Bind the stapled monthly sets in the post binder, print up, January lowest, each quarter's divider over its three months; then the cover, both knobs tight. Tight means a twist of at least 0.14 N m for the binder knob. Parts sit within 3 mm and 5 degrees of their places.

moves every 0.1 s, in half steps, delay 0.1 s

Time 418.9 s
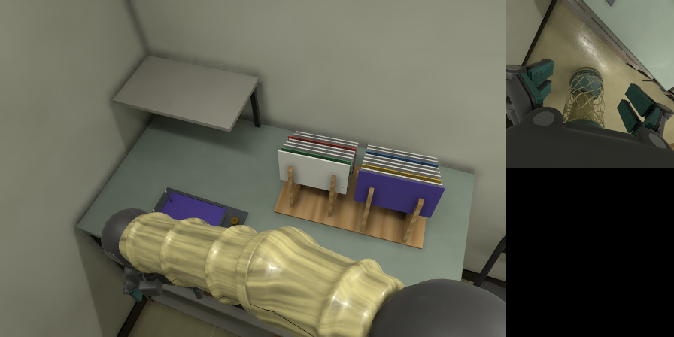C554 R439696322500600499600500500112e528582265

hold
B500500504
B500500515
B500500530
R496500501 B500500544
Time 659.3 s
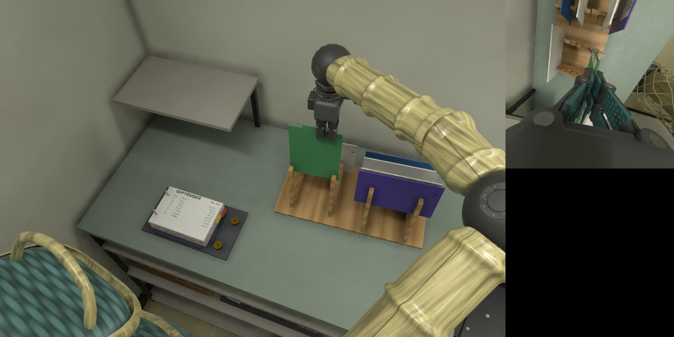C554 R528707427499600500467499406002e574627318

hold
R500470500
R500438500e492480489
R501408504e488474490
R501392506e482468491
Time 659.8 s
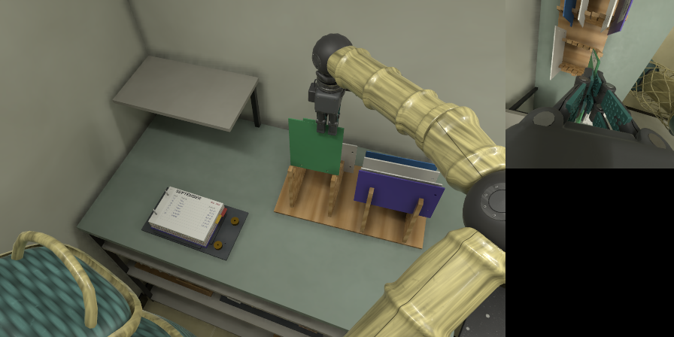C554 R528695427499600500467499406002e573624316

R497388505503496504500e485468484
R488404500509490506500e498480476
R472454493519480515500
R461506487526470522500
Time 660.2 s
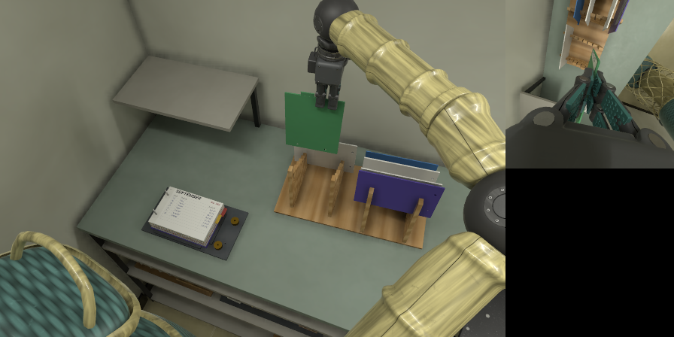C554 R525677427493600507474505403002e573620311

R457540485531464527500
R455552486532464529500e574572460
R452560482529462527500e571584467
R450564480529462527500e566588470
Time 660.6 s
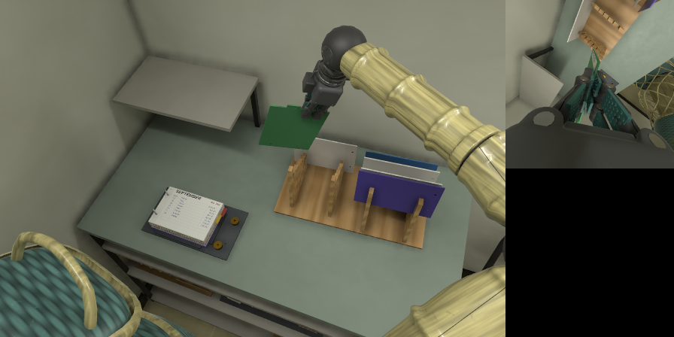C554 R515686424470592524499525403002e587634302

R449570478529462527500e561596475
R449574477531462527500e557602478
R449582475531462527500e550610483
R446586473529462527500e545618488
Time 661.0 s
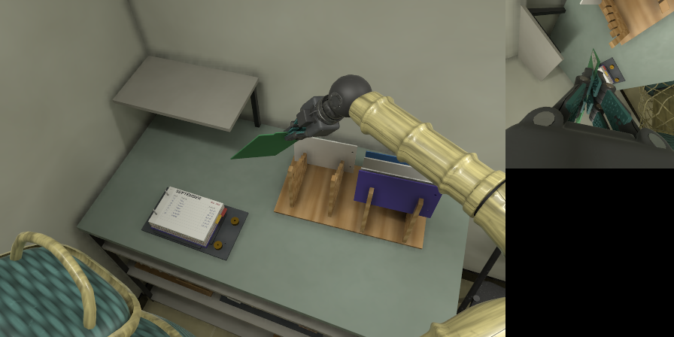C554 R503705418442575532520550416002e599654298

R444588473529464527500e533612494
R443590474532464529500e522586496
R437594475533466529500e511574506
R431594478533468529500e507582517
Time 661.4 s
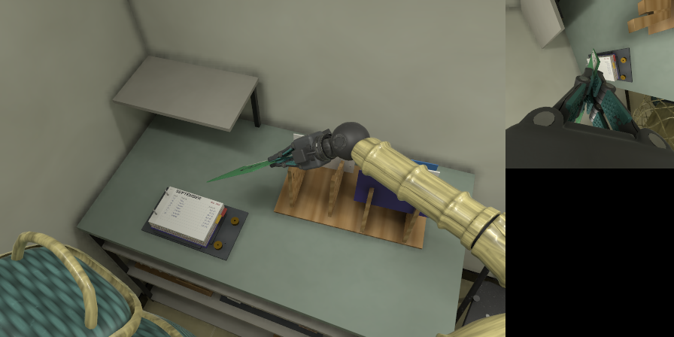C554 R492721414423557530527571434002e604674298

R428594482533472529500e501594528
R422594485535476526500
R415592493535482526500e485610543
R406592498537486526500e475604551
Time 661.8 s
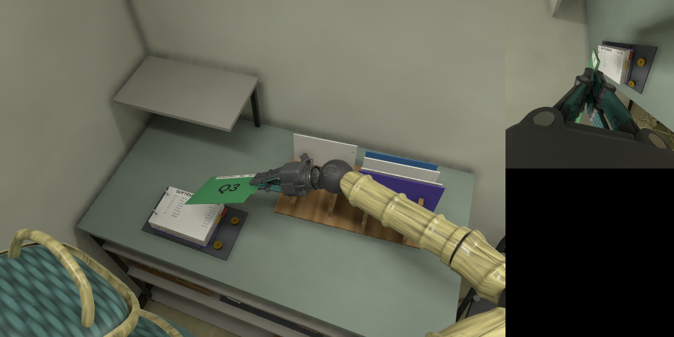C554 R476740411409532526520589460002e603695305

R402584507536494522500e467612553
R405576513532502519500e461618545
R411574514527506516500e458620538
R420566516525506514500e455616530
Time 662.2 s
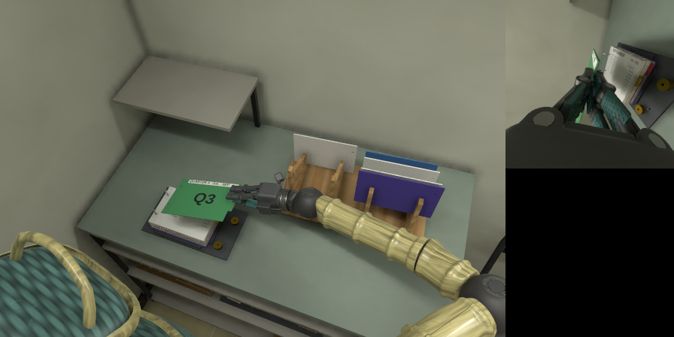C554 R454759415406510531506599486002e594719316

R432562516522508510500e455612520
R441558512518508509500e456612506
R455554508511506506500e461600497
R467550506509504505500e466584492
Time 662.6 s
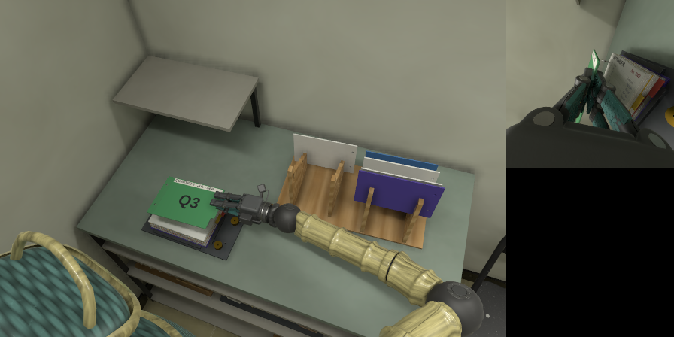C554 R443771418407501536500600498002e585742319

R480546503505504503500e474562490
R488536500502502502500
R494520501
hold
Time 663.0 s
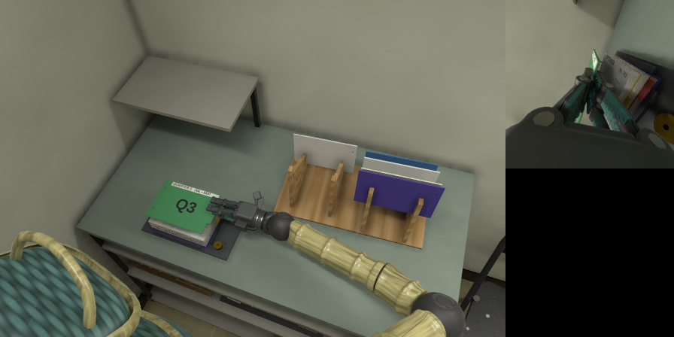C554 R440777419407499537499600500002e581751318

hold
hold
R498502500
R498504500
R498506500
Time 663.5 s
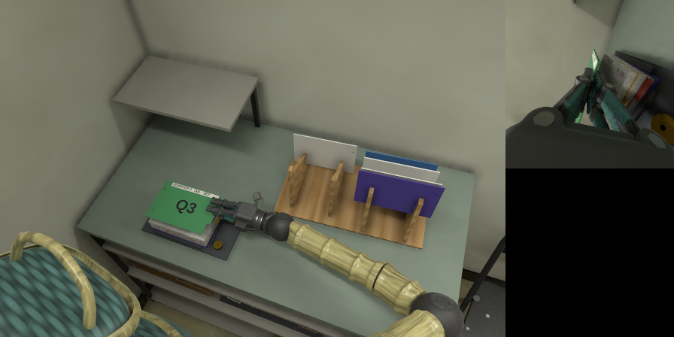C554 R440778419407500537499600499002e581751318

R498506500
R498508500
R500510500
R500512500498502498500
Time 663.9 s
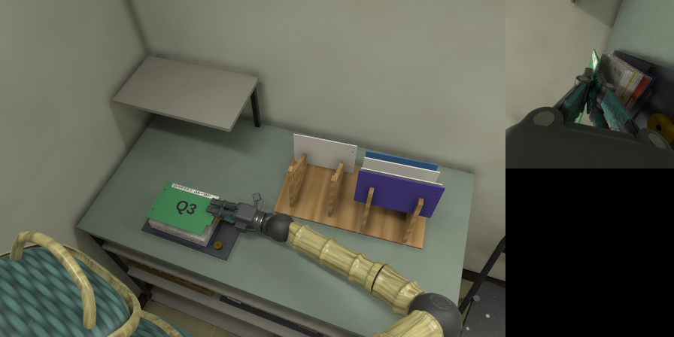C554 R440780419407500538499600499002e580752318

R500514500497502494500
R498510500496500489500
R498504500494500487500
R498504500494500489500
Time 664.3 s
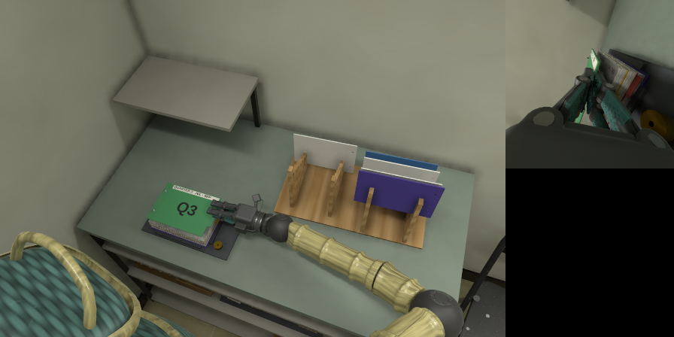C554 R440781419408505538505600497003e581748320

hold
R500500500500500500500
hold
hold
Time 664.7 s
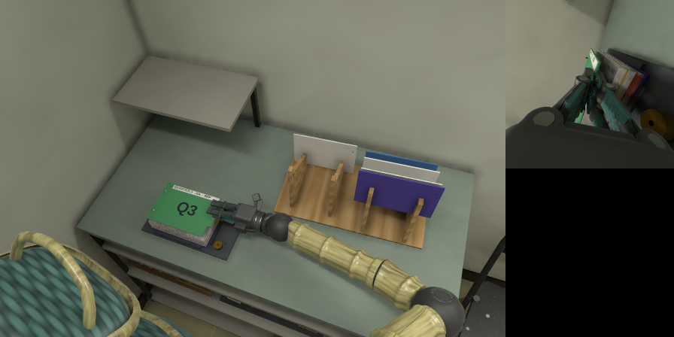C554 R440781419408505538504600497003e581748320

hold
hold
R498498498501500504500
R498494498504500509500
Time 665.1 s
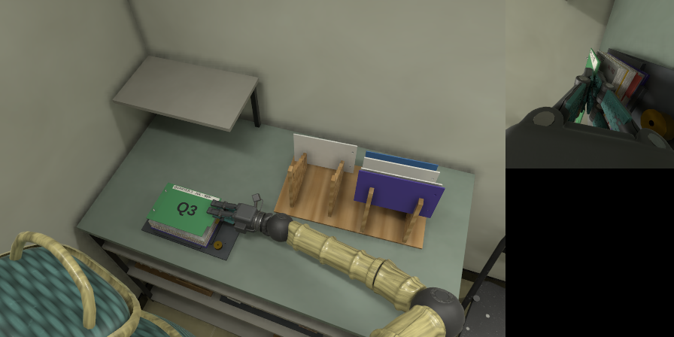C554 R440781419407503538502600497002e581749320

R500494500504500509500
hold
R500502500
R498504500500500498500
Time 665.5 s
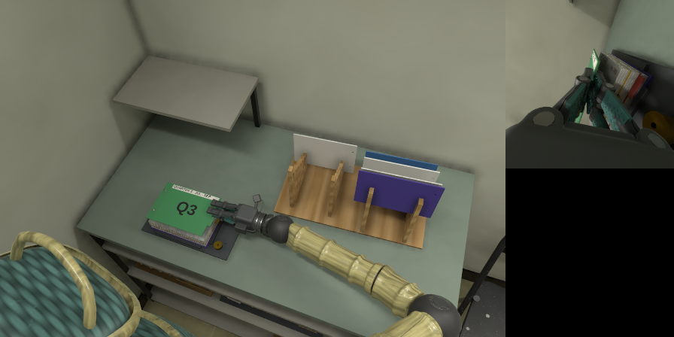C554 R440781419407500538499600499002e580753318

R498504500
R500504500497500496500
R500504500497500494500
R498500500497500494500
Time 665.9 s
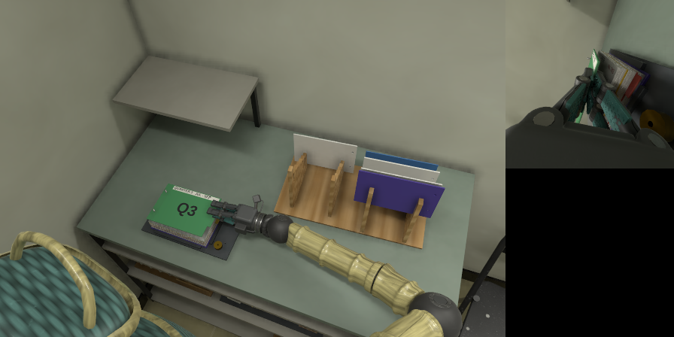C554 R440782419407503538502600497002e581750319

R498500500497500494500
R498500500497500494500
R498498500499500496500
hold
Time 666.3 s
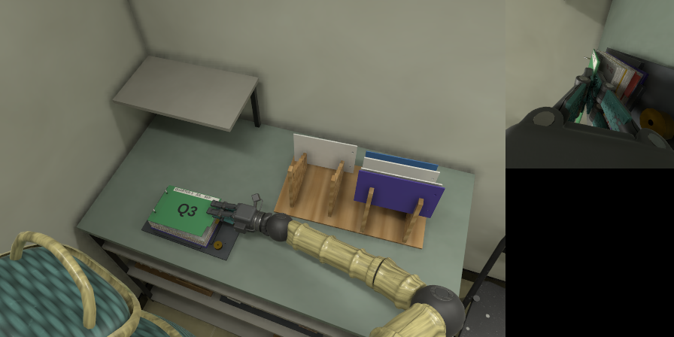C554 R440782419408508538506600495002e581746321

hold
R500500500500500500510
R500500500500500500506
hold
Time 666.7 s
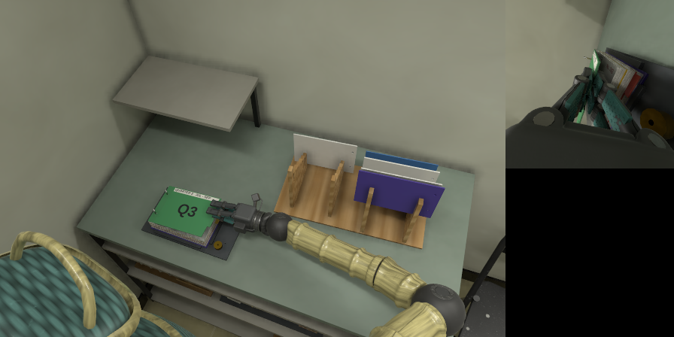C554 R440782419408508538507600496012e581746322

hold
R502498500500500498500
R513498494496500489500
R528496487490500479500
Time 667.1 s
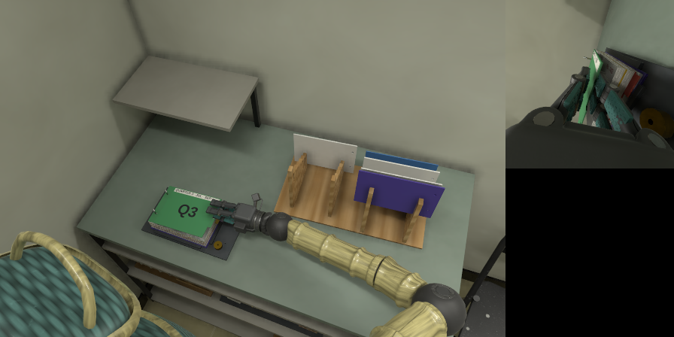C554 R441782419408511538510599494012e583742322

R542486484489500473500
R547474479490500475500e533370512
R560450471494500491500e544408472
R574432458499502506500
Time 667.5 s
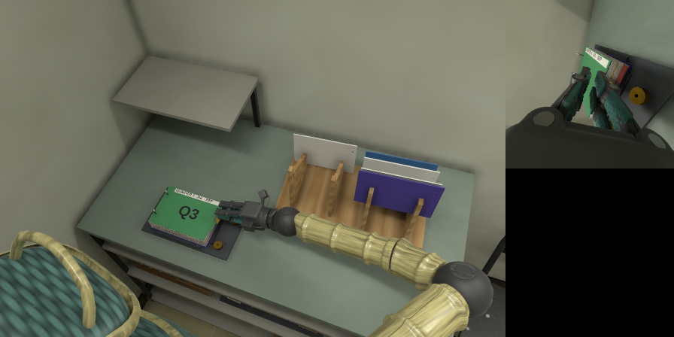C554 R451776414411527537524596488012e591718322

R586432448501504516500
R593442441500506520500
R597452440500506520500
R599456440499506518500
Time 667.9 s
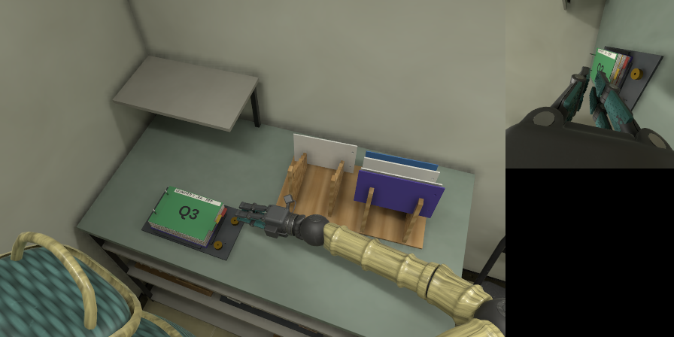C554 R472762401410515541511599487012e604717296

R599458440499508516500
R601460439497508515500
R601458441494510513500
R602458443491512508500
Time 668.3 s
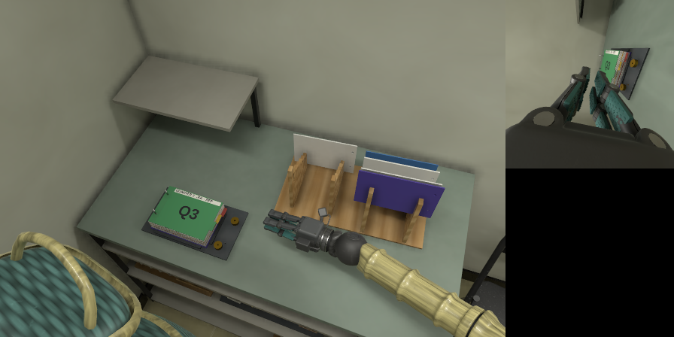C554 R494753388412507548499599484012e611713267

R602454443488512502500
R601452450485512497500e507440379
R586456460483512493500e500452394
R574462471482512491500e495458416
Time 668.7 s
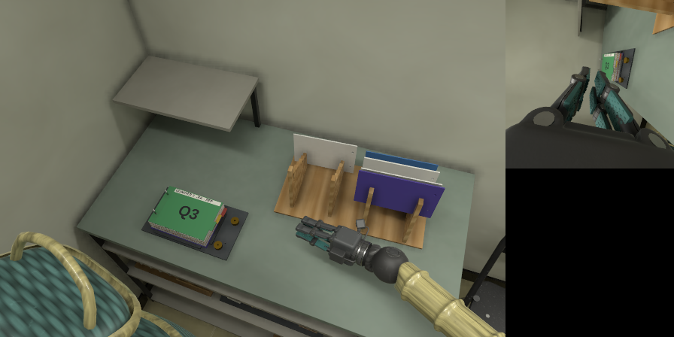C554 R517743376418516556499596472012e613701241

R567464478484512489500e493462428
R561464487483514487500e493468440
R554464493481514485500
R550464495481512483500
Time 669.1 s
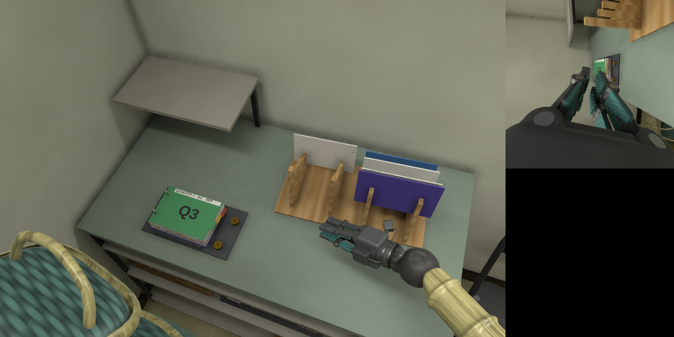C554 R529736373426530560505592460012e611694227

R549464500481512483500
R548460510478516481500
R550458518476520478500
R550454528471522475500
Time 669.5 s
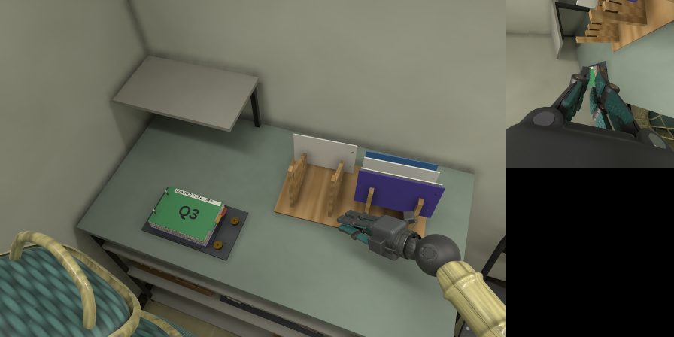C554 R540728374439550561512583445012e610689224

R548450544469526473500
R545450557468528469500
R540454566468530467500
R533458573468532467500
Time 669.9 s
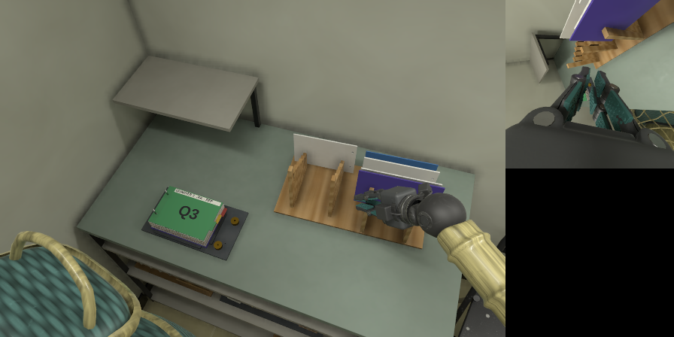C554 R552716387469577555514561422012e611674239

R526466577468532467500e484400627
R521476575468530467500e473402633
R517486574468530469500e461404635
R513494575470532469500e449406639
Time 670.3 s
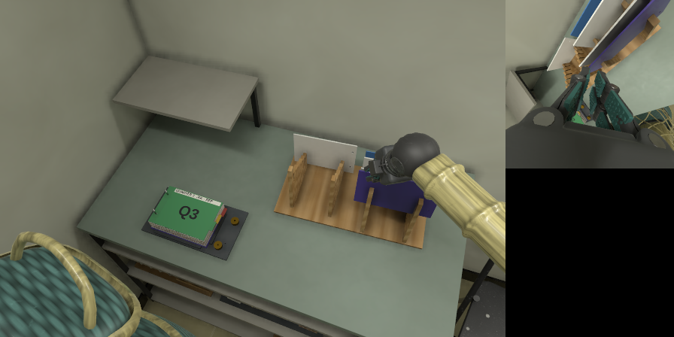C554 R558711403499592538505538408012e606653266

R511502573470532467500e438414643
R509512572468532467500e428426647
R504522570468532469500e419442650
R504532566470532469500e413460649
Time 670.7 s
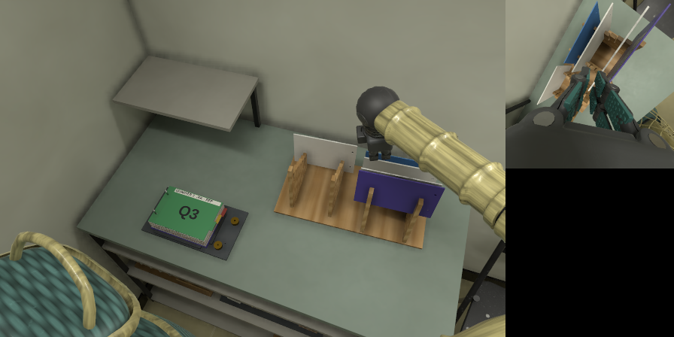C554 R561714418528595513488516402012e592637297

R503538564470532469500e408478646
R500546559470530471500e409498640
R497554549475526476500e420516622
R496558537482518481500e439526594
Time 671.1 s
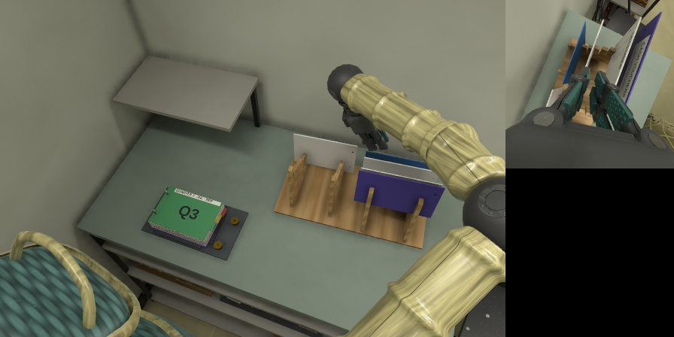C554 R562722429545589489470503405012e574636326

R498554521488510490500e462528562
R497542509493506495500e482522534
hold
hold
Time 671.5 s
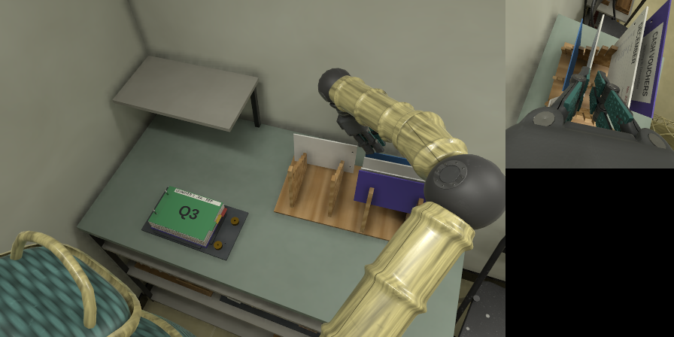C554 R562730432549585481465499406012e569640335

R496502499
hold
hold
hold
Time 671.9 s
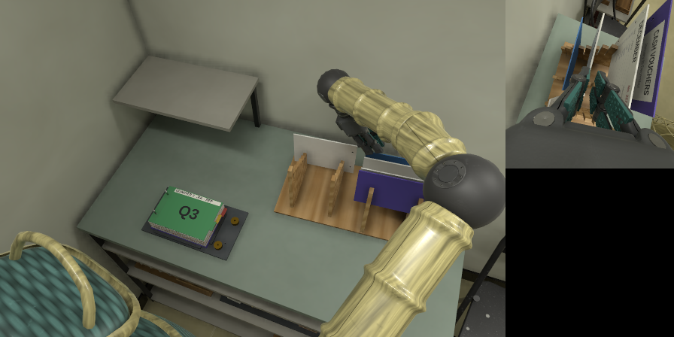C554 R561731432549585481465499406012e569640336

hold
R498520500
R498542500502498500500
R498554500e504524509
R500552500e504528511
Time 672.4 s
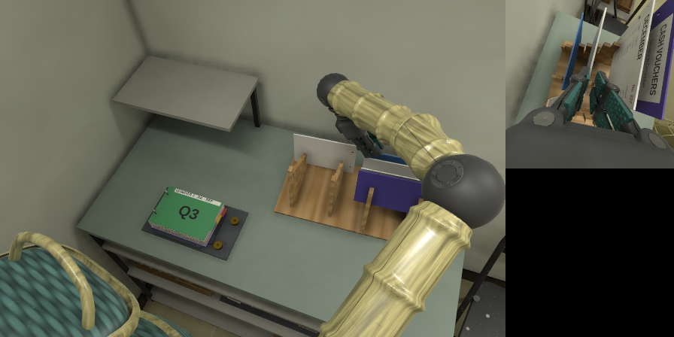C554 R561738432549585482466499406012e569644337

R500548500e504526511
R498542500e502520510
R498524500
R498508498
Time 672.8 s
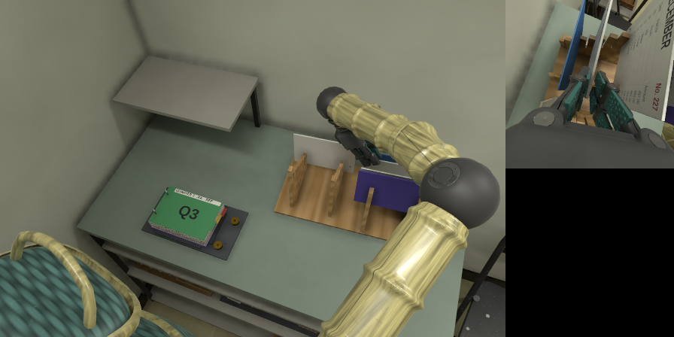C554 R561747432549585482466499406012e569648339

hold
hold
R500500500500500500488
hold
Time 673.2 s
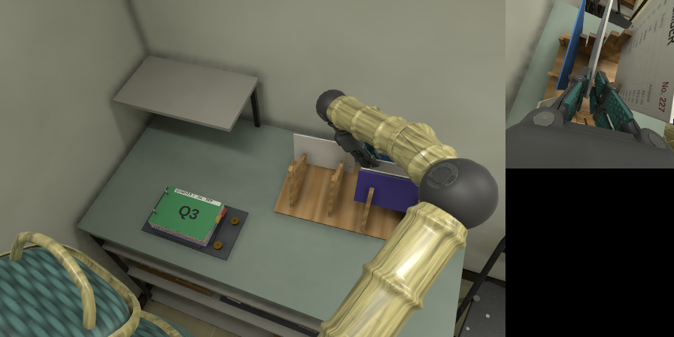C554 R561747432549585482466500406012e569648339

hold
hold
hold
hold
R504472499501500504500
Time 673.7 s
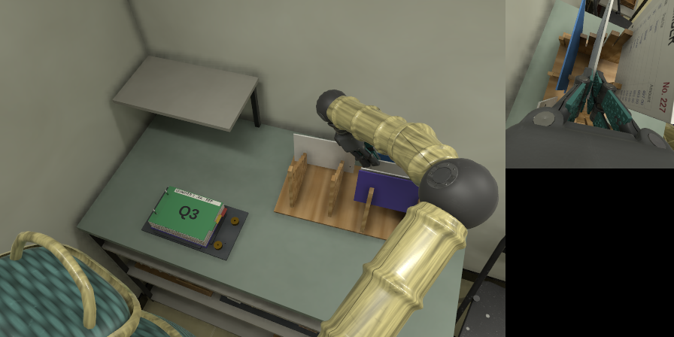C554 R561747432549585482466499406003e569648339

R509442496504500509500e521478468
R515410493505500515500e530470452
R519394491505500519500e533468443
R513390494509500527500e536470437
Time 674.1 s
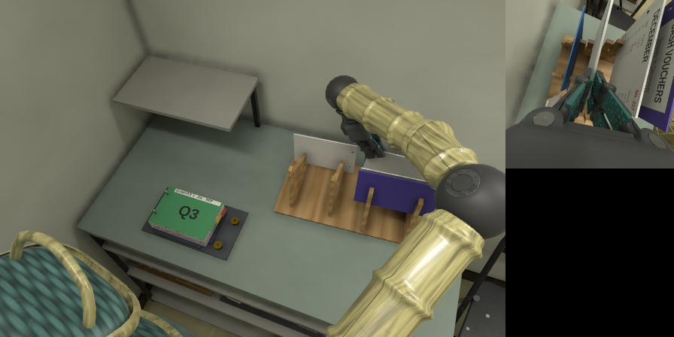C554 R564730431539591485466499406003e575642329

R507396495512500534500e541482434
R505410495514502542500e547500435
R509428492516502546500e554518436
R524448488517500548500e559534431
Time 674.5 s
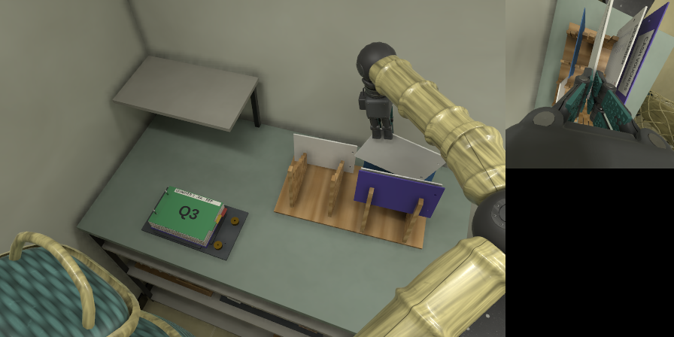C554 R566709430510599496466499406003e585641315

R537464481517500550500e561546430
R543474480517500550500e557552433
R545480480517500550500e554562438
R547496478517500550500
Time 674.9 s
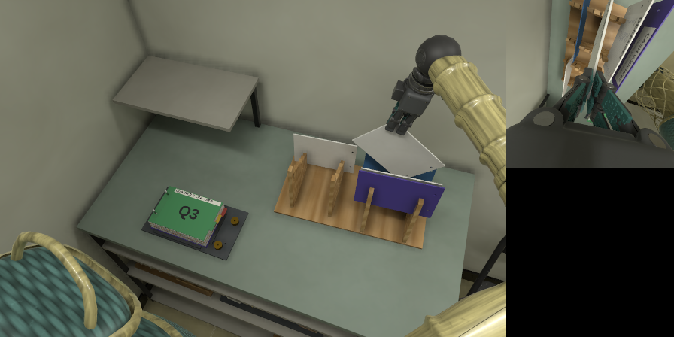C554 R575702425472596509467499406003e597652300

R550512475517500550500
R552522474515500550500
R551526477515500548500
R546534482516500542500e526576465
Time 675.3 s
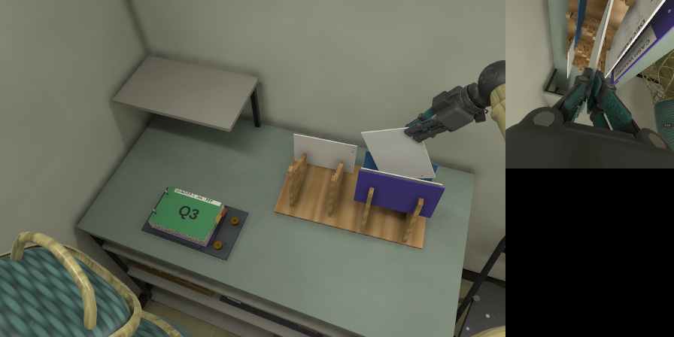C554 R588706420436574521467499406003e606667289

R542540484513502536500
R538542485510502533500
R532540486511500528500
R519536493507500519500
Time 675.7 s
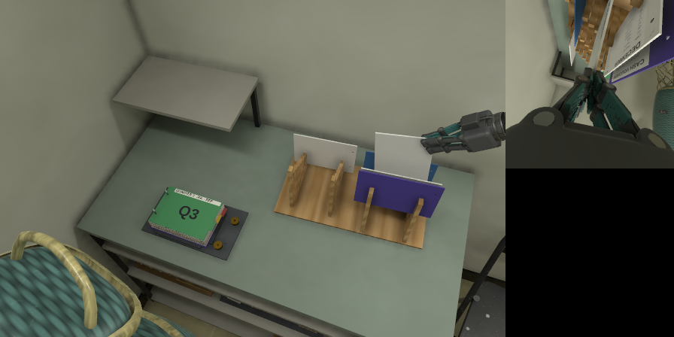C554 R596715417421555528467500406003e609681284

R509528496502500510500
R500514498501500504500
R496506499
hold
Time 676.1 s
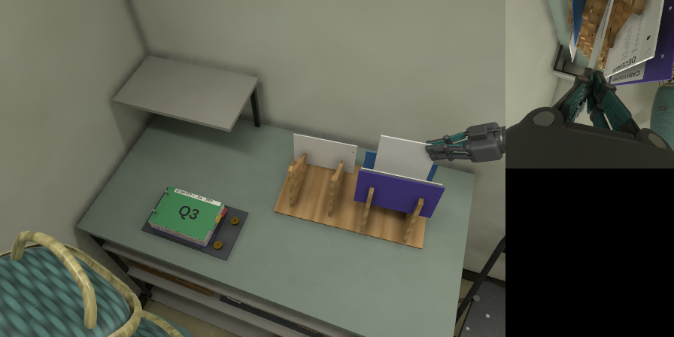C554 R597718416419552528467500406003e609684284

hold
R498500500500500500500
hold
R498500500
hold
R498498500
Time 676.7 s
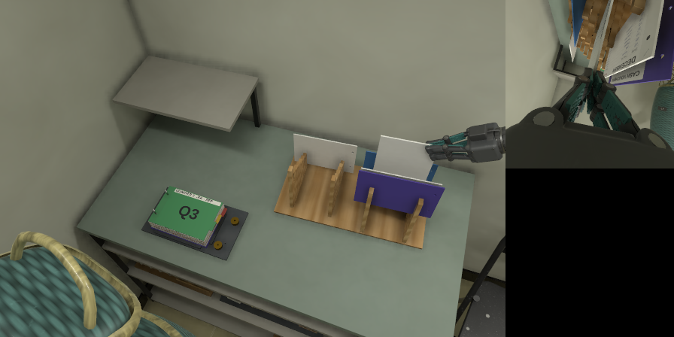C554 R597718416419551528467500406003e609684284

hold
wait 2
R498498500500500500510
R498500500500500500506
hold
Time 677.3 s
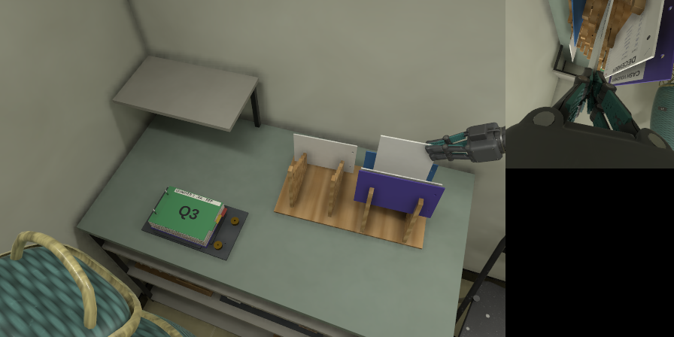C554 R597718416419551529467500406016e609684284

R494500501497500492500
R490500502492500479500
R487498504488498466500
R483492505484498456500
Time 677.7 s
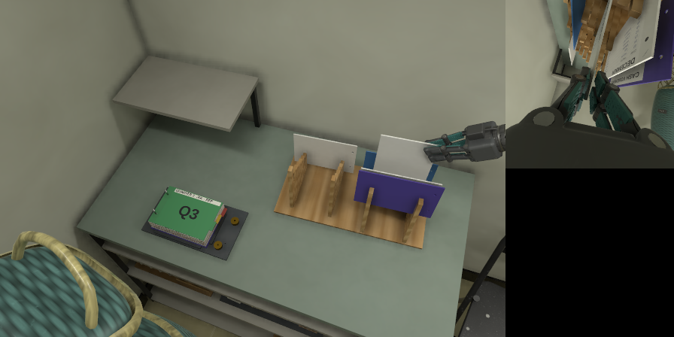C554 R596718417427564525467499406012e609679285

R481490507483500450500e487442517
R483490507483500448500
R485492505483500448500
R483490505483500448500
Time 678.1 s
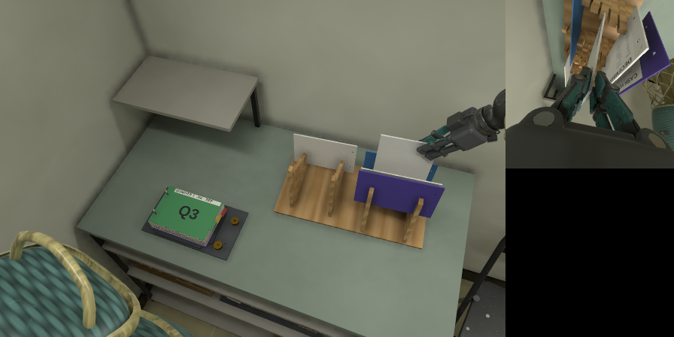C554 R592717418456589515467499406012e605665289

R483490505483500448500e471438533
R483490507483500450500e469444540
R485492507484500458500e470454538
R489494504489500470500e475462531
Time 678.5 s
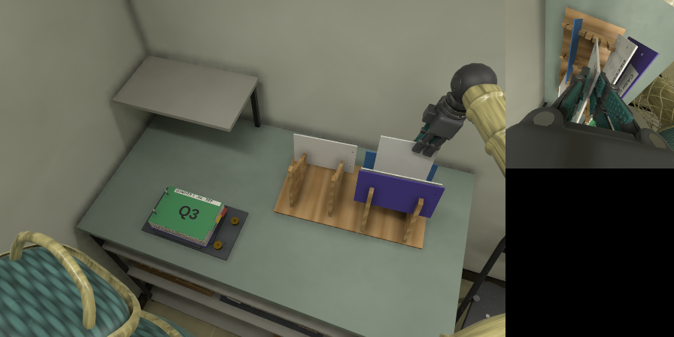C554 R589715419491600503466500406012e599653297

R494496501493500483500e483476519
R498496498497500492500
R498500500
hold
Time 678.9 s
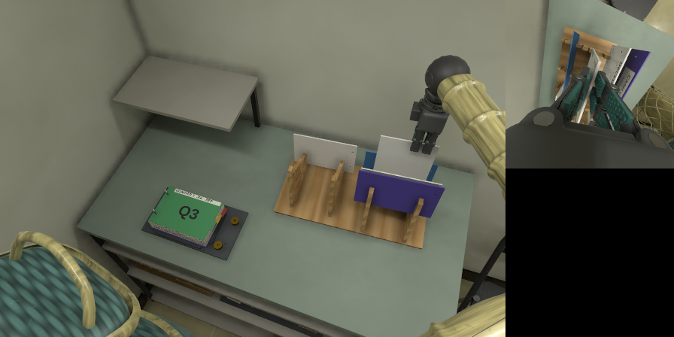C554 R588715419499600500466499406012e597650299

hold
hold
hold
R498498498
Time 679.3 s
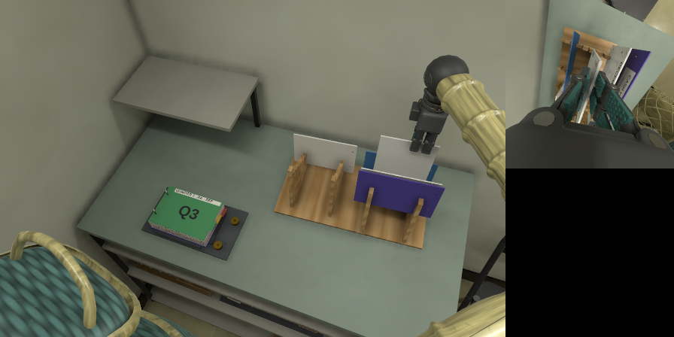C554 R588715419499600499466499406012e597650300

hold
R496498501
hold
hold
hold
